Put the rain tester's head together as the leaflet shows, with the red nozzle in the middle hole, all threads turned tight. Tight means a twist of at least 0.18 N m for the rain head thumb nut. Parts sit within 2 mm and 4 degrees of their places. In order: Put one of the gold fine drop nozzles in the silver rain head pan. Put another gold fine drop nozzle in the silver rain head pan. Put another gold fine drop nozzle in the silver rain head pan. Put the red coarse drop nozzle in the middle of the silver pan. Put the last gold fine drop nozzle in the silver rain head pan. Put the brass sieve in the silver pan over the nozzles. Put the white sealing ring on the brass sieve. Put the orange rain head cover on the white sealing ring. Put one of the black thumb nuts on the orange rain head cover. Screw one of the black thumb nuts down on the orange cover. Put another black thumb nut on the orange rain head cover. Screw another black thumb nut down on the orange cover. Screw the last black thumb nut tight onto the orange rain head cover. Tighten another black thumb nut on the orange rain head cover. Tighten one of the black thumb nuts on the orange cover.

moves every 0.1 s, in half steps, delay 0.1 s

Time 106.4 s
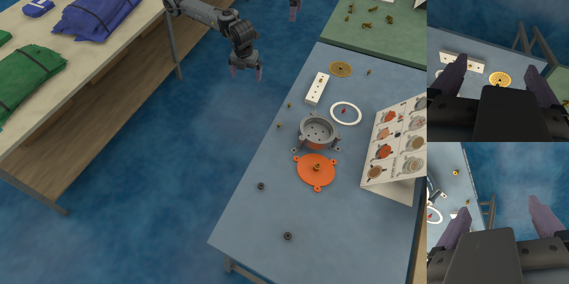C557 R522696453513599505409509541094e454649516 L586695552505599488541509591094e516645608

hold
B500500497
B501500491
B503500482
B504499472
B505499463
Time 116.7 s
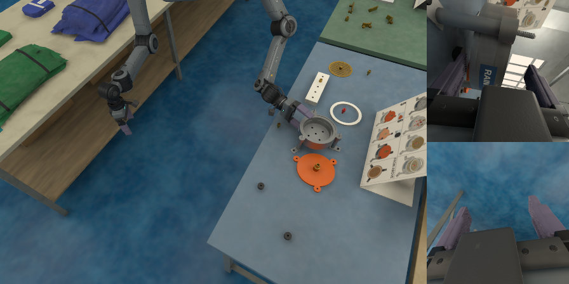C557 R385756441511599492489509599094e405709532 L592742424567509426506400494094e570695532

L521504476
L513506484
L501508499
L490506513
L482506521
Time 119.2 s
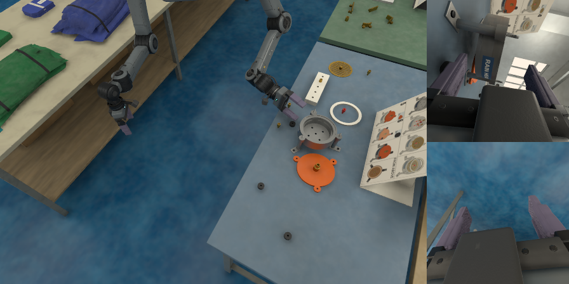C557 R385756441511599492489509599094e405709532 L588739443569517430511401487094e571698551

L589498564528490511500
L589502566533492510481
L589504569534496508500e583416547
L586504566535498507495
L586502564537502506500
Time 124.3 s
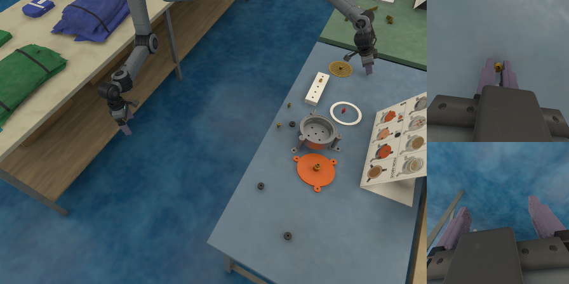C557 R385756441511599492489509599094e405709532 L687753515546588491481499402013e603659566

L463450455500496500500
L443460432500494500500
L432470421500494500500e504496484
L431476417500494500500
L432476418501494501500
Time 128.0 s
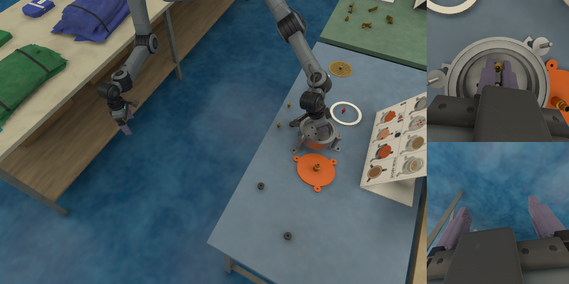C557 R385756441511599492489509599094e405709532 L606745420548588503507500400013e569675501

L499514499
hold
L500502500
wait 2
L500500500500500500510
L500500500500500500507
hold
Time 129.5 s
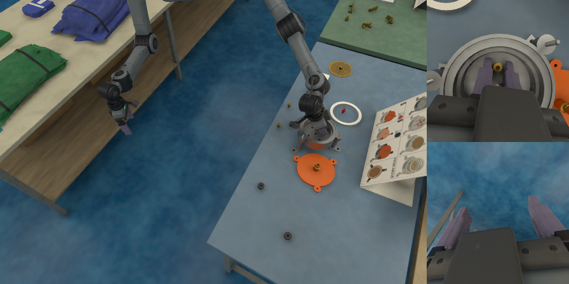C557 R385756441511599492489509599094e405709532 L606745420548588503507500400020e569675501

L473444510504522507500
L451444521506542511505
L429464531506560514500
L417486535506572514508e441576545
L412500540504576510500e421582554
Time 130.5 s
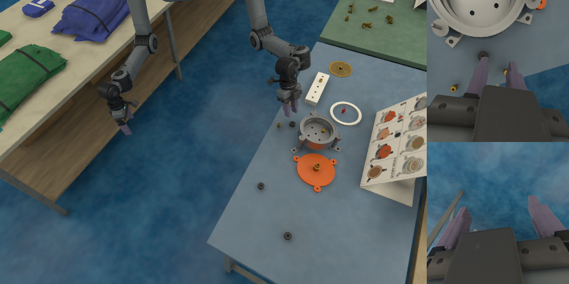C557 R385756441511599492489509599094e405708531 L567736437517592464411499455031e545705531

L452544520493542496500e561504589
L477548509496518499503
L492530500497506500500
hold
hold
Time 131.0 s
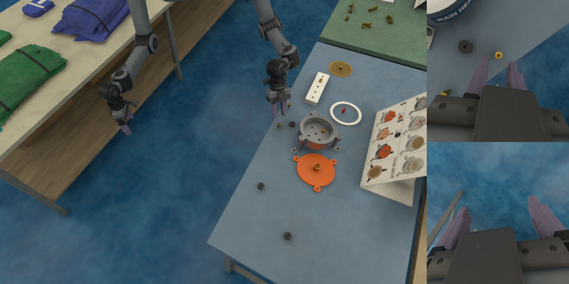C557 R385756441511599492489509599094e405709532 L560744439511590457403500474034e557705545

L500502500
hold
hold
hold
L501514493
L503528486
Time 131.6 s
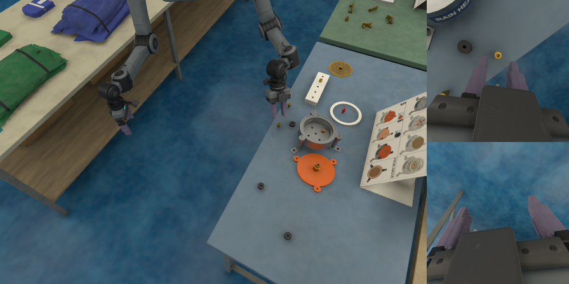C557 R385756441511599492489509599094e405709532 L560745439511590457403500474034e558704545

L506536483
L504538482
L503530486
L503518492500500500500
L501508496
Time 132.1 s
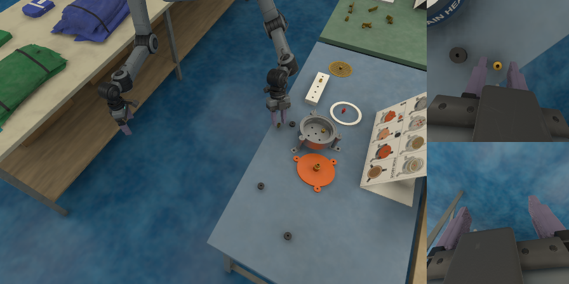C557 R385756441511599492489509599094e405709532 L561754435511590458404500474034e563702544

hold
hold
L500500500500500500466
hold
hold
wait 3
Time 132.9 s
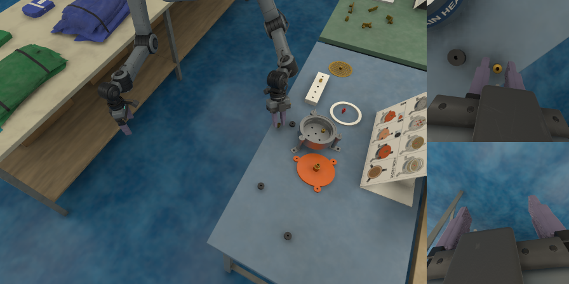C557 R385756441511599492489509599094e405709532 L561755434511590458403500474014e563702543

hold
hold
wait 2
L500476500
L500448500
L501424496
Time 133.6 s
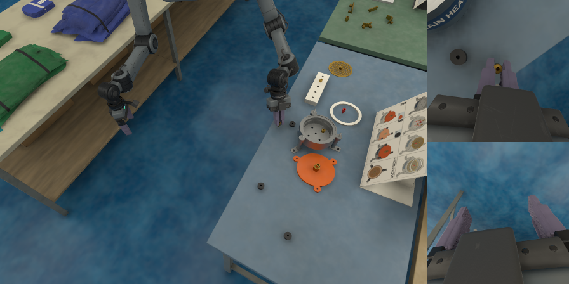C557 R385756441511599492489509599094e405709532 L561747435511590457403500474013e560703542

L510410493
L528410480500498500500e398510412
L547424467501496499500e400496400
L561450459503496500500e455482421
L573472452503496500500e521474450
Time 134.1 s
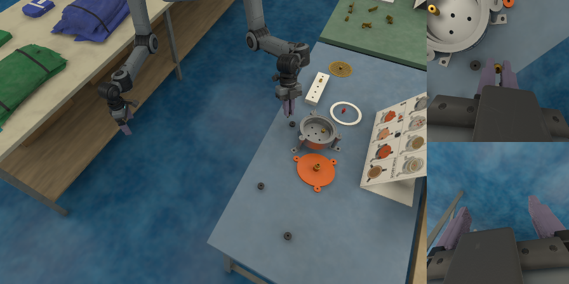C557 R385756441510599492489510599094e405709532 L571728428511590458404499472013e540703522

L586486448501494499500e568468469
L586494445499494499500
L583500445499496499500
L579510449499496499500
L566528459499496499500
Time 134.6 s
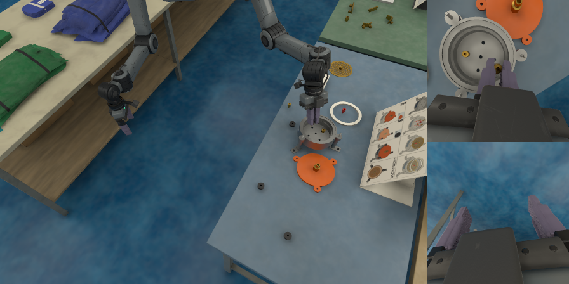C557 R385756441511599492489510599094e405708532 L593727413514590459405500468013e560692514

L551546469500496500500
L530554484
L511550494
L503532500499500499500
hold
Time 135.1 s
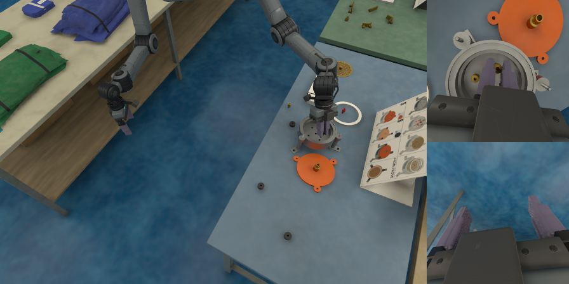C557 R385756441511599492489509599094e405708532 L600739409515590459406500466013e567688514

hold
L500500500
L500502500
L500510500
L500516497
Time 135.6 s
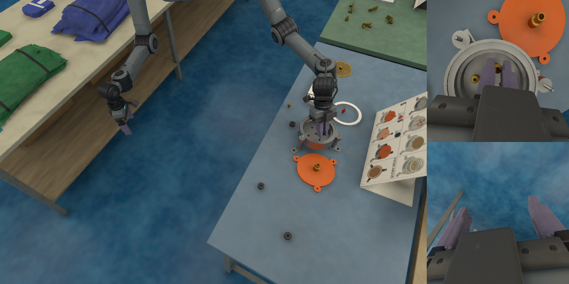C557 R385756441511599492489509599094e405708532 L601741409515590459406500466013e567688514

L499518499
L500516500
L501516501
L500516500
L500516500
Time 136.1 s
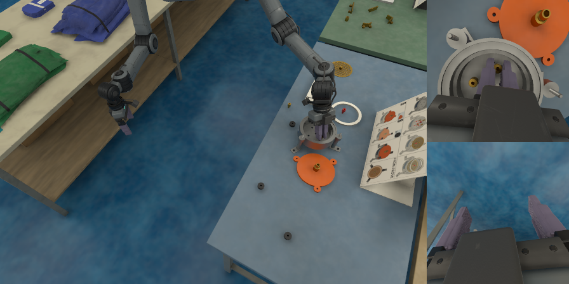C557 R385756441511599492489509599094e405708532 L601745409515590459406500466013e567688514

L500514500
hold
L500502500
hold
hold
L500502500500500500510
L500502500500500500507
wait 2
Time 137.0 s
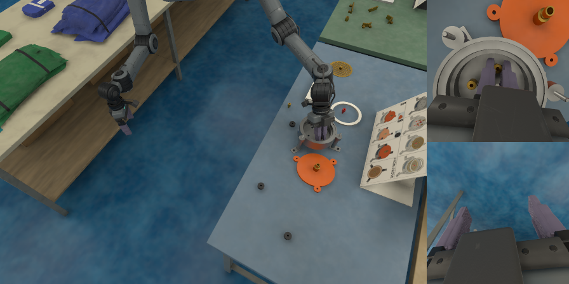C557 R385756441511599492489509599094e405708532 L601747409515590459406500466018e567688514

L500500500
hold
hold
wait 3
L500474497490500496500
L501446499482500490500
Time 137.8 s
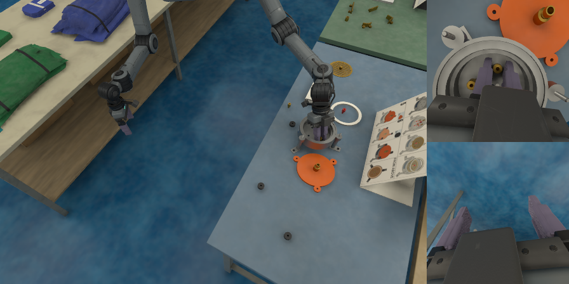C557 R385756441511599492489509599094e405708532 L601746408515590458406500466020e567689516

L499428510476500487500
L493422521473500487503
L480438548479502490500
L470458572484502493505
L463482588
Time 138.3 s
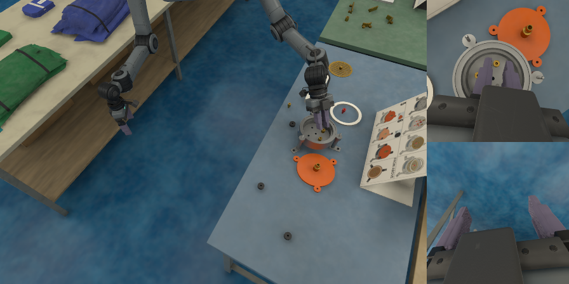C557 R385756441511599492489509599094e405708531 L598728416524577440406503467025e568698537

L462498592499500499503
L462504592
L463506593e479514586
L463508593501500501500e476510586
L463508593503500503505e469506585
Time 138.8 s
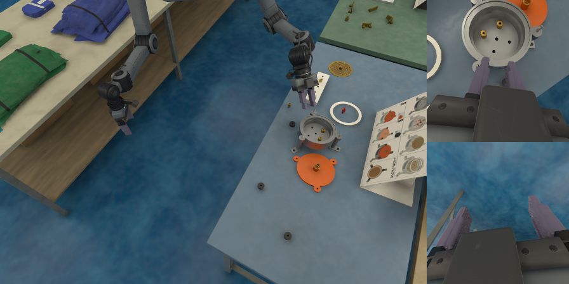C557 R385756441511599492489509599094e405709531 L587727442525575439406504467028e562703562

L462516592506500503500e465502578
L465528589511500506500e463502562
L472548574521500510500
L480562551527500513500
L486564525528500514500
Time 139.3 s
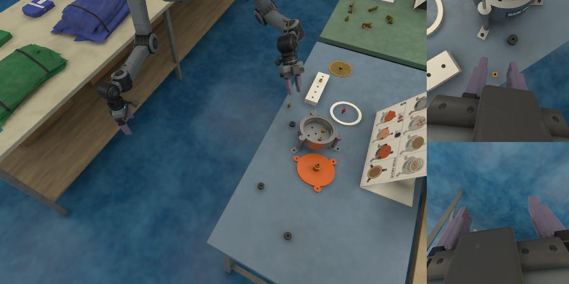C557 R385756441511599492489509599094e405708532 L578735465520583448406502467033e553705573

L493558513525500514500e506510438
L499534504516500507500e517500460
hold
hold
L499502499501500501500
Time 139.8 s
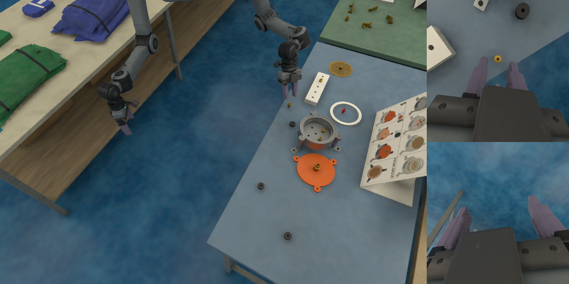C557 R385756441511599492489509599094e405709532 L577744467514591460406500467033e554706565

hold
hold
L503514494
L504530487
L504538484
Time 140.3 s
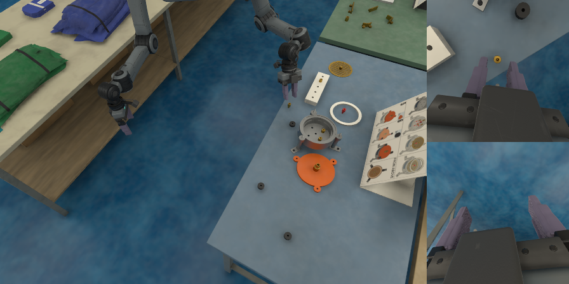C557 R385756441511599492489509599094e405709532 L577747466514591461406500467033e555706565

L506538483
L504530487
L504520493
hold
L500502500
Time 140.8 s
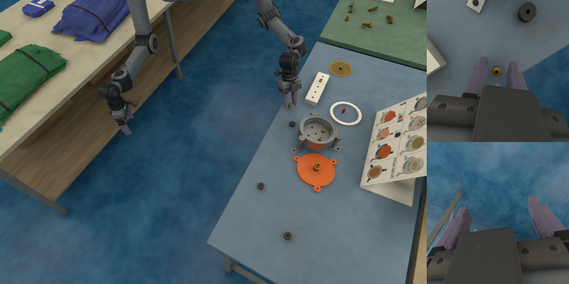C557 R385756441511599492489509599094e405709532 L578755463514591461406500467033e558704567

hold
L500500500500500500467
hold
hold
hold
hold
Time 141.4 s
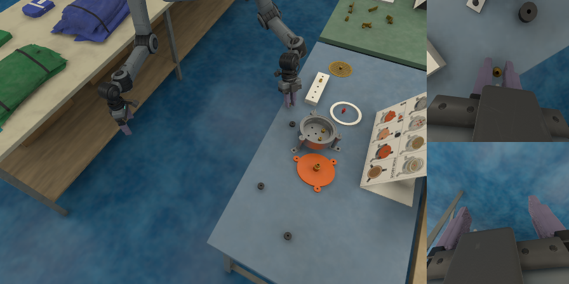C557 R385756441511599492489509599094e405709532 L578755463514591461406500467014e558704567

hold
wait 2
L503474492
L507446482
L518430456500502500500
L528428435500504500500e538484391
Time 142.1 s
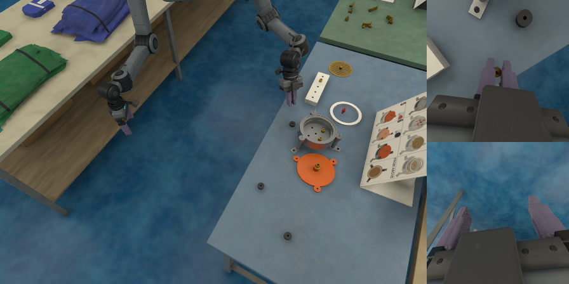C557 R385756441511599492489509599094e405709532 L580745458513591460405500468013e555706556

L531436432e603446419
L532448442500502500500e620426445
L528454446e598428450
L527448436501504501500e579426438
L534442424e564420428
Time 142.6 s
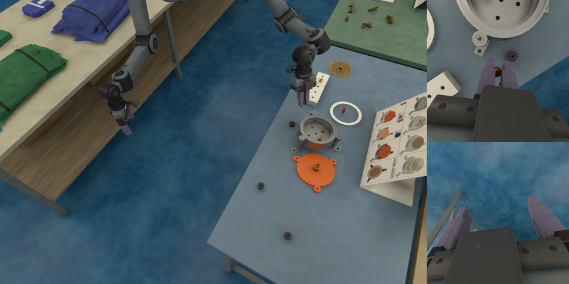C557 R385756441511599492489509599094e405709532 L587731443513591460405500470013e581688538

L540456418500504500500e548424432
L537484424e535434445
L524528448499502501500e518464473
L513562473e500498497
L503574492
